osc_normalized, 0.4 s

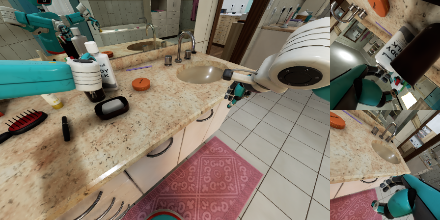R 383 -131 957, 2 14 -99, 98 -19 -1, 24, tips 10 14 82, 16 48 83, 4 47 83, -7 27 44, -14 25 39. L 460 331 991, 25 95 -17, -97 26 1, 19, tips 10 -16 82, 15 -46 83, 4 -45 83, -7 -26 42, -14 -25 38. Camera 139 11 1145, 70 9 -70, 13 -99 0

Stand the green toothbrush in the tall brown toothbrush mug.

[-0.001, -0.003, 0.000, 0.000, 0.000, 0.000, 0.24, 0.000, 0.000, 0.000, 0.000, 0.000, 0.000, 0.000, 0.000, 0.000, 0.000, 0.000, 0.000, 0.000, 0.000, 0.000, -0.278, -0.183, 0.286, 0.000, 0.000, 0.000, 0.39, 0.000, 0.000, 0.000, 0.000, 0.000, 0.000, 0.000, 0.000, 0.000, 0.000, 0.000, 0.000, -0.003, 0.000, 0.007]
